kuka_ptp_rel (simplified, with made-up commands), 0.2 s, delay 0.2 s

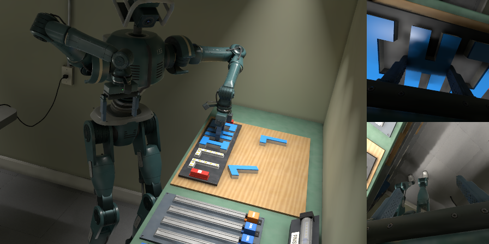R joints -30 133 38 110 -56 78 -138, 406 -264 288, 0 0 -100, 0 -100 0, 110. L joints 68 88 -95 133 -110 72 -91, 277 341 42, -1 1 -100, -65 76 1, 76. Torso joints 451. Base. Camera 1728 -979 977, -72 55 -42, 55 82 12

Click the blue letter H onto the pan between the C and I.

L: GRIP(87.5)
